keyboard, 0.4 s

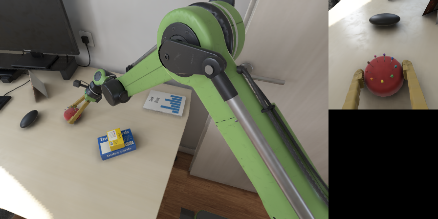R -414 611 535, -71 67 -23, -32 -1 95, 77. Camera 1373, 4 72 69, 100 -5 0

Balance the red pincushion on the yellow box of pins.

> r1 x19
